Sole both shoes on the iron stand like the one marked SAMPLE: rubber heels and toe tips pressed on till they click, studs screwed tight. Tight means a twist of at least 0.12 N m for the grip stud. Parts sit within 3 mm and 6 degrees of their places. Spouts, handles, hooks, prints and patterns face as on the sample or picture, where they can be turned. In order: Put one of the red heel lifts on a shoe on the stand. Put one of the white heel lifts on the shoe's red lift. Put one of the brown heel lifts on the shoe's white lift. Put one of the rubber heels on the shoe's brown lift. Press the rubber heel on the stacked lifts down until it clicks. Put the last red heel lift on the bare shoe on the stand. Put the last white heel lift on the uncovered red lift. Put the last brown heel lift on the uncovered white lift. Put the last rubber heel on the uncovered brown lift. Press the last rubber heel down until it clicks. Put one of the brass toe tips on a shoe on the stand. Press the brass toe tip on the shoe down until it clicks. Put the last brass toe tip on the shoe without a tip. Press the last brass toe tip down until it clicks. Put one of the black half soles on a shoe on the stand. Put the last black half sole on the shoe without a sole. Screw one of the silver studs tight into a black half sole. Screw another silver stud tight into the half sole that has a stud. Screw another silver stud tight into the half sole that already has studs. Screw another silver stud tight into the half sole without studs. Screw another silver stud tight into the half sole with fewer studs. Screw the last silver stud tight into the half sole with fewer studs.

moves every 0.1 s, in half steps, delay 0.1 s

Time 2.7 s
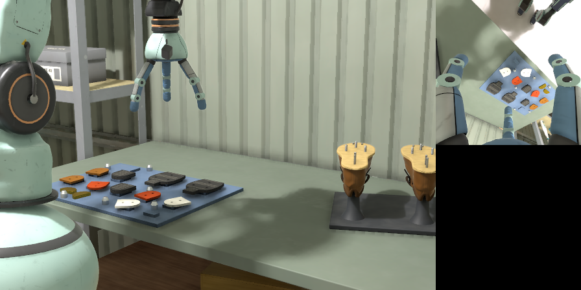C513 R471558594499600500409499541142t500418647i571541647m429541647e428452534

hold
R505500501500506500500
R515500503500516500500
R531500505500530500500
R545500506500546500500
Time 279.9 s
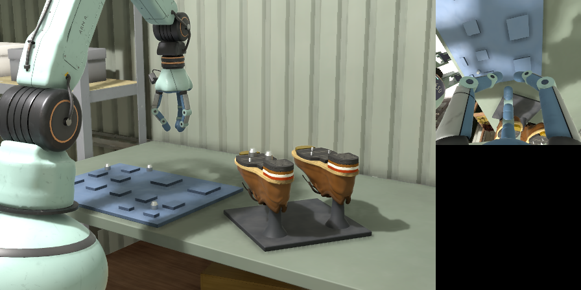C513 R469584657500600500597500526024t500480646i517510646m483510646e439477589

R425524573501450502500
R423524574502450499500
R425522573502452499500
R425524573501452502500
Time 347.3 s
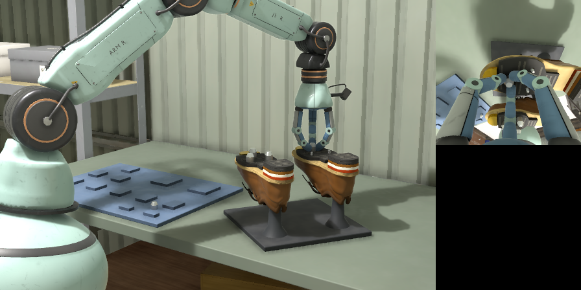C513 R554589620499600501479500402012t500487646i514502646m491511646e480500584

R499498498499568498500i479503491m508480491
R499498498500560500500
R501500497500552500500t501512494i478506491m507478491
R501500497500542500500
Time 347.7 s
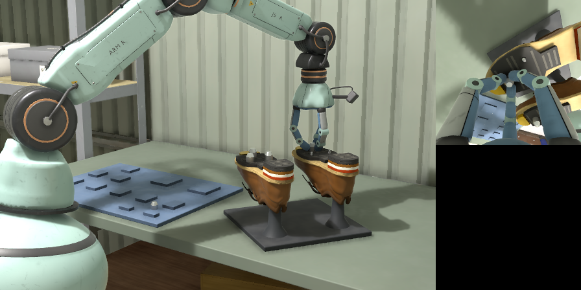C513 R554589620500600501432500427012t500488646i515501646m491512646e480500584

R499500498498524501500
R499500498498510501500t501512494
Rt501512493
Rt501512493
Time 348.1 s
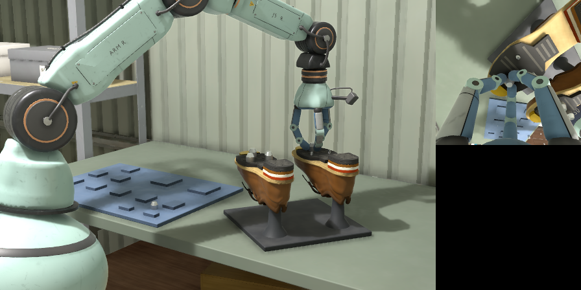C513 R555589620499600500419500442012t500488646i514501646m492513646e480500584

Rt501509495i484501493m507485493
Rt500503499i495501498m502495498
Rt500499500i501501500m499500500
Rt500497500i503503500m496501500
Rt500495500i504504500m494501500
Rt500494500i504507501m492500501
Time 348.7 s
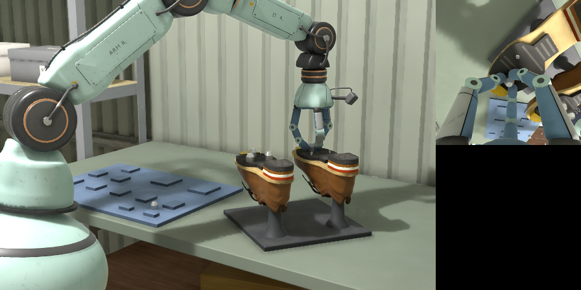C513 R554589620499600500418500442017t500485646i517500645m491514645e480500584

R499500498t500494500i501508501m494497501
Rt500497500i499506501
R500498500m498497500
R498484501i499502500m499498500
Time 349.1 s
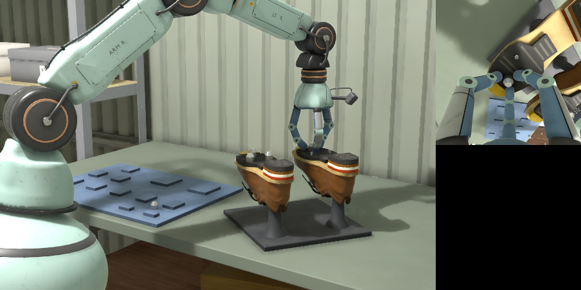C513 R554589620499600500418499442025t500479646i518508646m484512646e480500584

R491470501
R477462504500496500500
R462462506500492500500
R445466509500486500500
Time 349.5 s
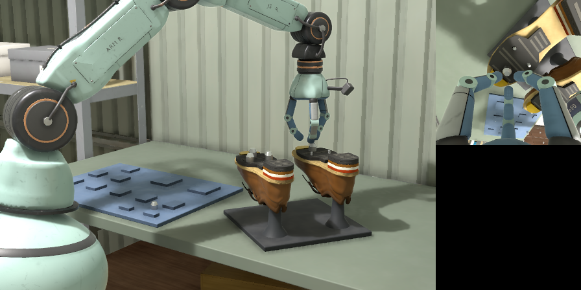C513 R551582620499600500420500440024t500479646i518510646m483510646e478497583

R430476510500478500500
R415484512500468500500
R402490515500462500500
R396496516501456502500
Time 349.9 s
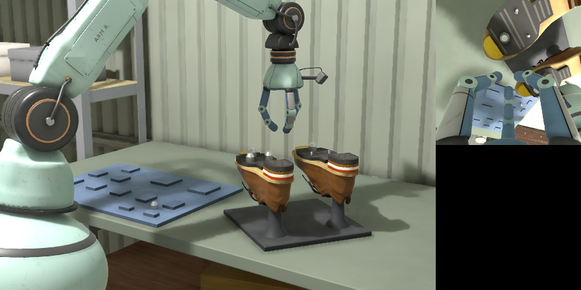C513 R534578623500600500433500426024t500479646i518510646m483510646e466486581

R398502515499452503500
R398504515498448501500
R396506516498446501500
R398508515501444502500
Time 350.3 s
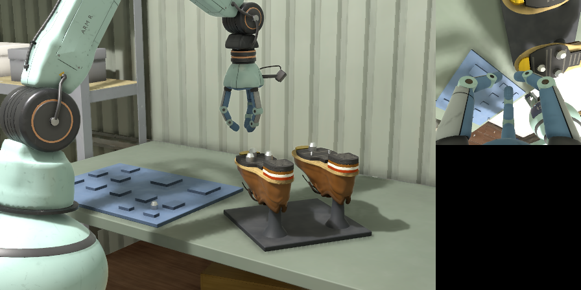C513 R511578626500600500465500406024t500479646i518510646m483510646e452477579

R398512515501440502500
R399514517499438503500
R397514518499438503500
R398516515501436502500
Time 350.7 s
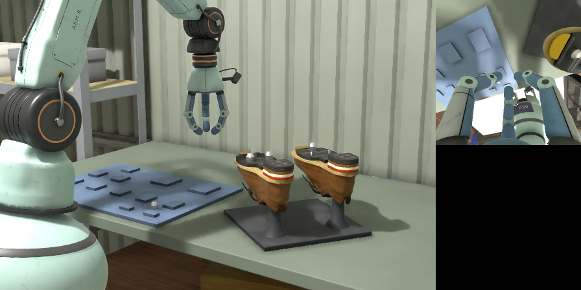C513 R489581629500600500510500401024t500479646i518510646m483510646e441472576

R398518515501436502500
R398518515501436502500
R401516516501436502500
R401516516501436502500
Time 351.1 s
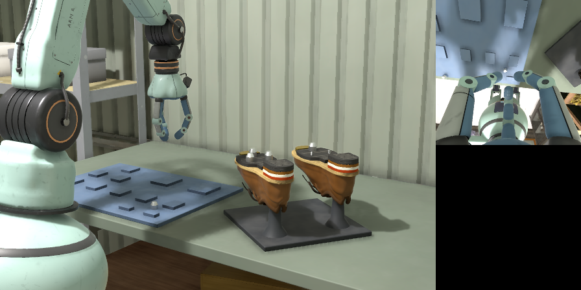C513 R466585633500600500557500418024t500479646i518510646m483510646e434469573

R399518517500438500500
R399518517500438500500
R401518516499440503500
R398518515499442503500
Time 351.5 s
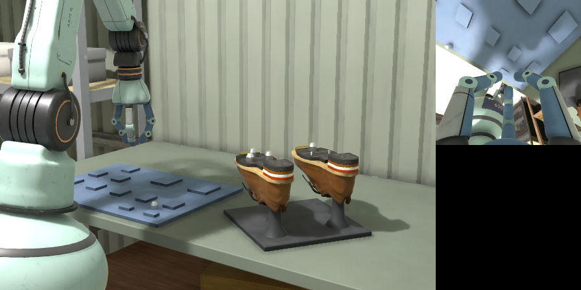C513 R444589636501600500589500454024t500479646i518510646m483510646e430468573

R397518518501444502500
R401518516501448502500
R405520515501452502500
R414524515501458502500
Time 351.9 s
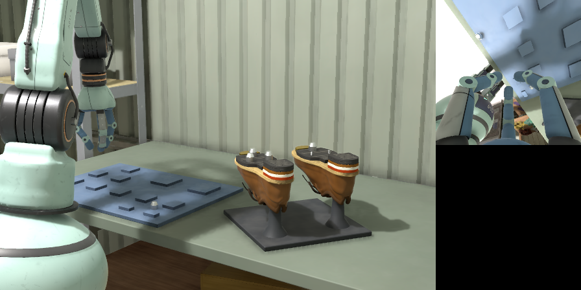C513 R422593639500600500600500494024t500479646i518510646m483510646e426469576

R422532513499464503500
R431540512499468503500
R440548509501472502500
R456552507501476502500
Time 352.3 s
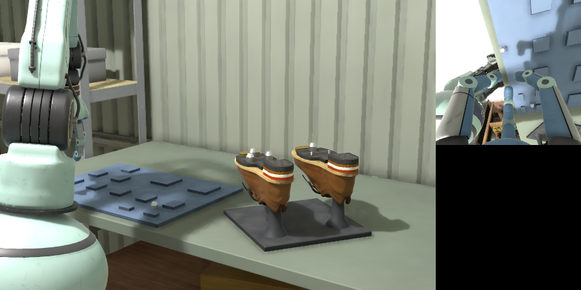C513 R405600642500600500598500522024t500479646i518510646m483510646e421472585

R466556506501480502500
R479556503501486502500
R488552503501492502500
R494538501
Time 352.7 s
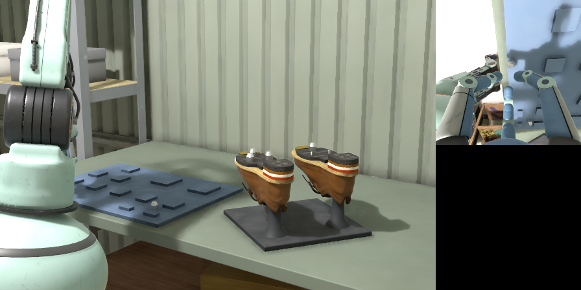C513 R399612643499600500594500535024t500479646i518510646m483510646e417477596

R500520500
R502508499500500500500
hold
hold
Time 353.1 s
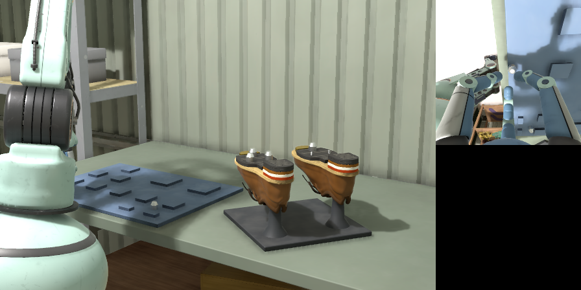C513 R398616643499600500594501535024t500479646i518510646m483510646e416480600

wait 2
R500502507
R499504514500502500500
R499510514500504500500
R499516510500504500500
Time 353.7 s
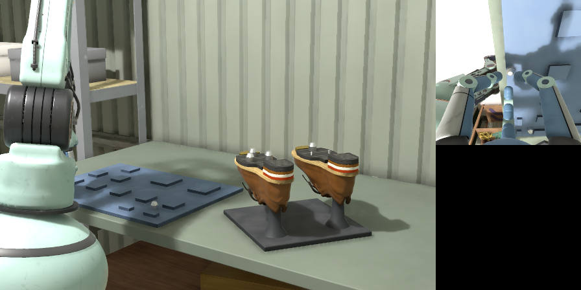C513 R398617645499600500594501534024t500479646i518510646m483510646e416481601

R499526505500504500500
R499534503500504500500
R500528500
R500516500
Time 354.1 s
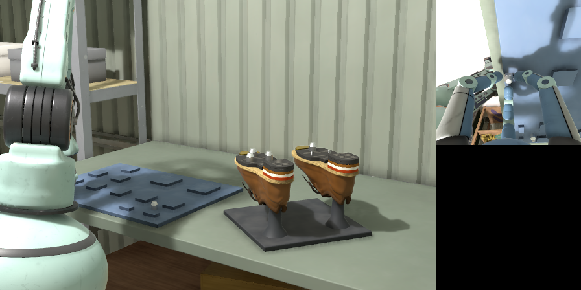C513 R398623646499600500595501532024t500479646i518510646m483510646e415485606

R500508500
hold
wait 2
Rt500504500i496498500m503498500
hold
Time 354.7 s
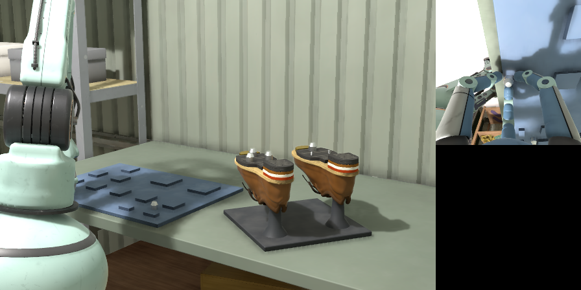C513 R398625646499600500595501532024t500479646i518510646m483510646e414486607

Rt500504500i496498500m503498500
Rt500504500i496498500m503498500
Rt500504500i496498500m504498500
Rt500499500i499500500m500499500
Rt500503498i495497497m504497497
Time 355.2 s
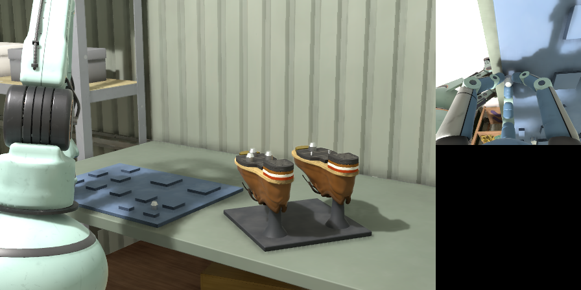C513 R398625646499600500595501532016t500484647i514508647m486508647e414486607

Rt500506497i491495495m508495495
Rt500509496i489494494m511494494
Ri490495495m510495495
R500494500
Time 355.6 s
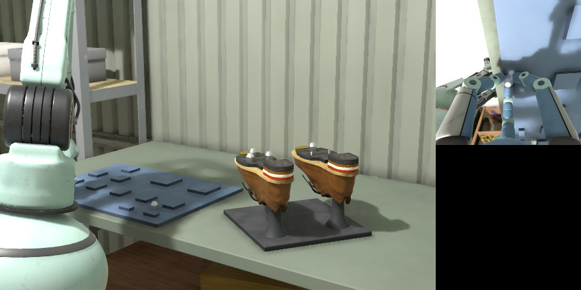C513 R398625646499600500595501532013t500485646i512507646m487507646e414486607

R502484499t500507497
R503468498
R508452498500498500500
R519444496500490500500
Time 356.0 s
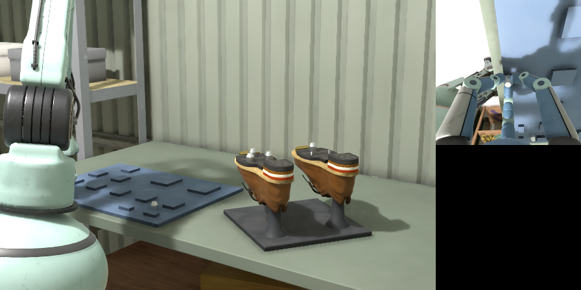C513 R398621645499600500595501532013t500485646i512507646m487507646e415484604

R531438494499484498500
R543440491499478498500
R554446490500474500500
R566454487500470500500
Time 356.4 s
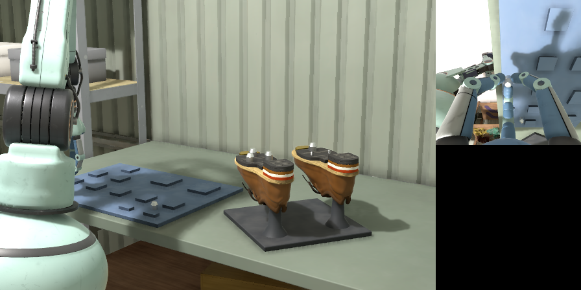C513 R405608644500600500591500542013t500485646i512507646m487507646e420476594

R579462485499464498500
R589468483499458498500
R595472480499454498500
R599474480499448498500
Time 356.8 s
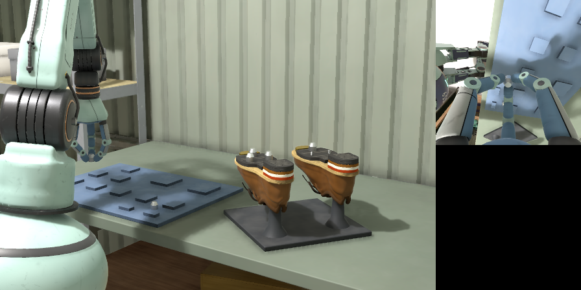C513 R421599641499600500576501565013t500485646i512507646m487507646e426471583

R602474481499444498500
R605476481499440498500
R604476480498438497500
R604476480500438496500
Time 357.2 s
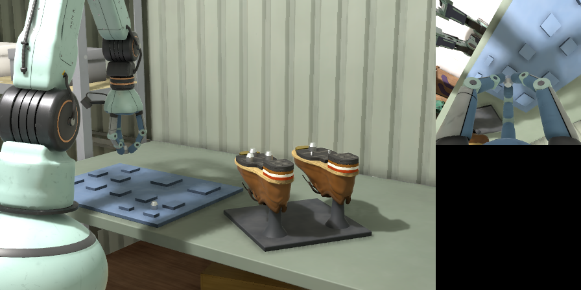C513 R443593636498600500543500590013t500485646i512507646m487507646e430469576

R604474480501436497500
R604476480499434498500
R604476480498434497500
R604476480498432497500
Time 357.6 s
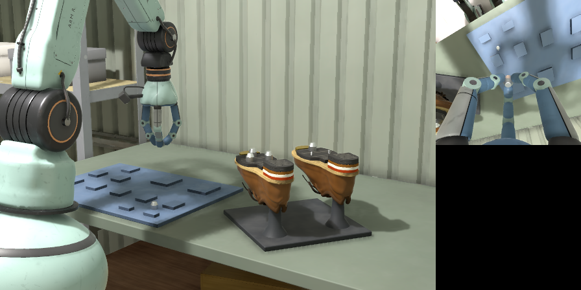C513 R466588632498600501496499600013t500485646i512507646m487507646e434469574

R604474480499432498500
R604476480499434498500
R604478480499434498500i491494494
R605480481499436498500
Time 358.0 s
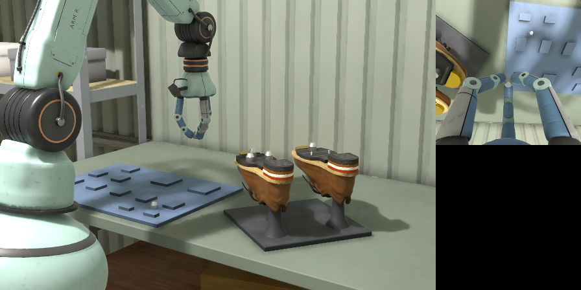C513 R488582627499600501448499585013t500485646i512507646m487507646e440471574

R606482480499436498500
R604484480499440498500
R603488478499442498500
R604490480499444498500
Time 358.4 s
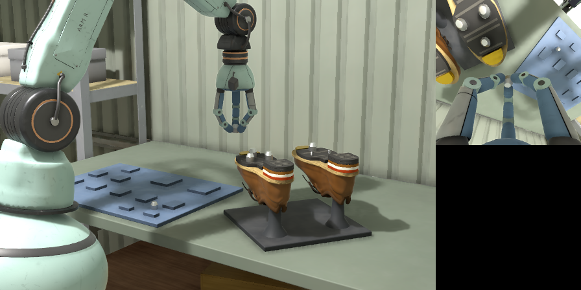C513 R511578623498600500415498552013t500485646i512506645m487507646e450475577

R605494479499446498500i491495496
R605498479501450497500
R604500480501454497500
R602502481499458498500
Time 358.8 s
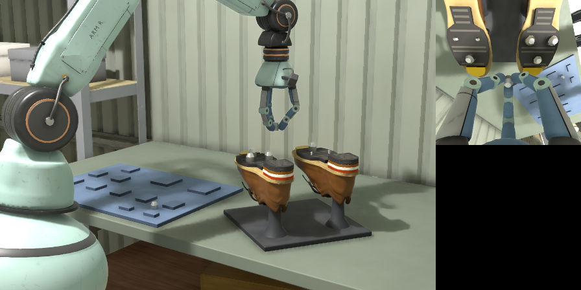C513 R535576618499600500401499513013t500485646i512506646m487508646e464483579

R602506481499464498500
R589514481499472498500
R570518485502484499500
R545518490502492499500
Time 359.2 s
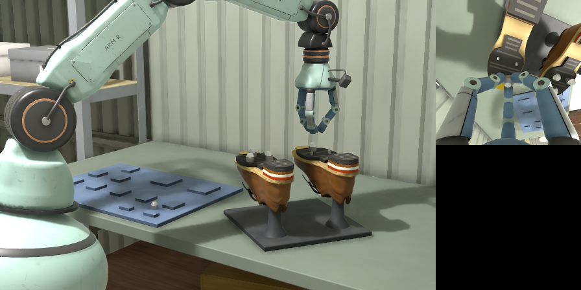C513 R556578613499600500401499486013t500485646i512506646m487508646e479497580

R522516494
R507512500
hold
R498502501499500498500
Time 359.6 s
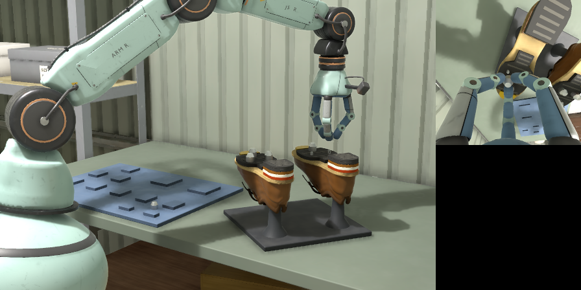C513 R563581612499600501402499482013t500485646i512506646m487508646e485503580

hold
hold
hold
R502512499
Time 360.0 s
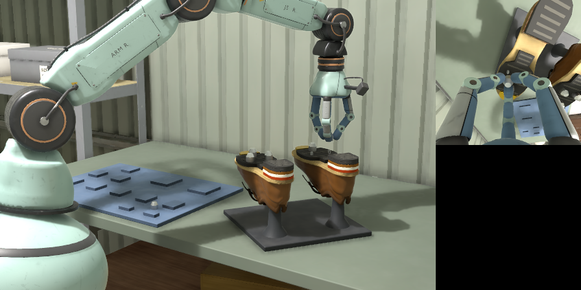C513 R563581612500600500402500482013t500485646i512506646m487508646e484502580

R502524499500498500500
R500524500
R500518500500498500500
R500514500t500508496i490496495m509494495
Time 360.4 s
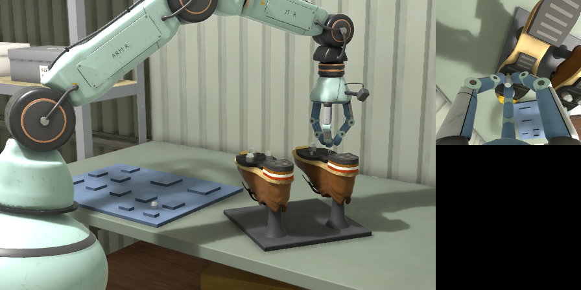C513 R563585612500600500402500481013t500485646i512506646m487508646e485503580

R500510500
R500508500
R500506500
R500506500
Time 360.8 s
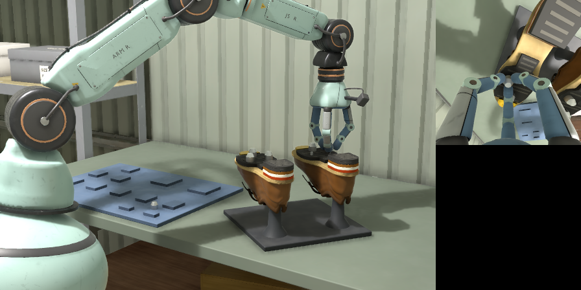C513 R563588612500600500402500480013t500485646i512507646m487507646e485504580

R500506500
hold
hold
R500502500500530500500
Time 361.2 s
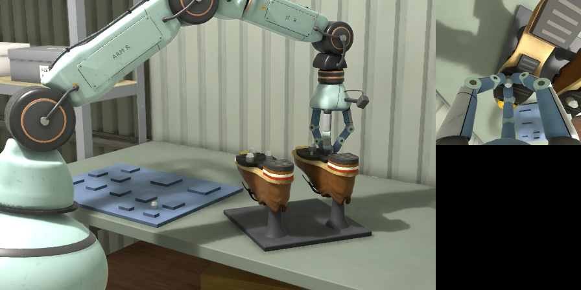C513 R563588612500600500402500480013t500485646i512507646m487507646e485504581

R500502500500562500500
R500502500500586500500
R500502500500602500500
R500500500500606500500
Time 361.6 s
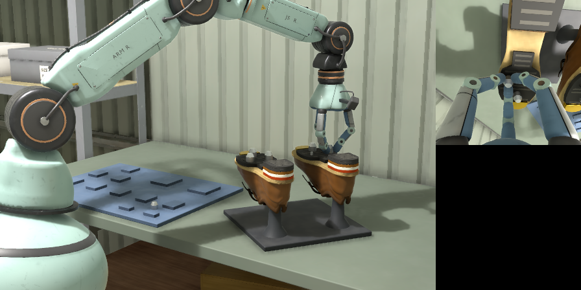C513 R563589612500600500402500521013t500486646i512507646m487507646e485504581

R500500500500608500500
R499502498502608499500
R499502498502608499500
R500500500500608500500
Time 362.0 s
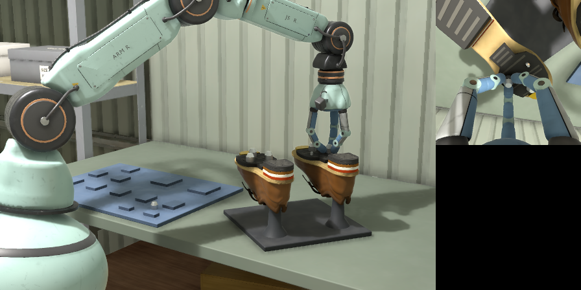C513 R563589612500600500449500586013t500486645i512507646m487508646e485504580

R500502500500608500500
R500502500500608500500
R500500500500610500500
R500500500502608499500
